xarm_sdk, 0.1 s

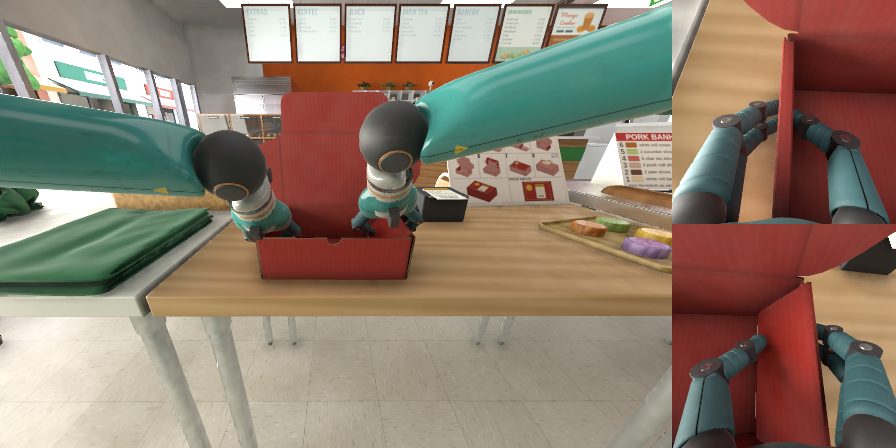R 613 -98 51, 66 -16 -73, -1 -98 21, 43, tips 0 -28 145, 12 32 147, -12 33 146. L 615 122 30, 71 4 -70, 1 -100 -5, 5, tips 0 13 145, 12 -9 146, -12 -8 147. Base. Head 0 22. Camera 200 0 227, 93 0 -38, 0 -100 0
right.set_servo_cartesian([612.7, -98.0, 50.8, 164.3, -40.5, 10.0])
right.set_gripper_position(292)
right.move_thumb(0.0, -28.1, 144.9)
right.move_index(11.5, 31.7, 146.5)
right.move_middle(-11.5, 33.0, 146.3)
left.set_servo_cartesian([614.9, 121.8, 29.7, -176.0, -45.2, -2.4])
left.set_gripper_position(30)
left.move_thumb(0.0, 13.1, 145.2)
left.move_index(11.5, -8.8, 146.4)
left.move_middle(-11.5, -8.1, 146.6)
base.move(0.0, 0.0, 0.0)
head.move(0.0, 22.1)

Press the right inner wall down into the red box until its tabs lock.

right.set_servo_cartesian([612.5, -103.8, 43.4, 168.8, -39.7, 7.1])
right.set_gripper_position(158)
right.move_thumb(0.0, -16.7, 142.4)
right.move_index(11.5, 19.9, 144.5)
right.move_middle(-11.5, 24.7, 145.3)
left.set_servo_cartesian([614.0, 121.9, 25.8, -175.6, -45.7, -2.6])
left.set_gripper_position(0)
left.move_thumb(0.0, 2.1, 140.5)
left.move_index(11.5, -0.6, 143.2)
left.move_middle(-11.5, 1.7, 142.5)
base.move(-0.1, 0.0, 0.0)
head.move(0.0, 22.2)
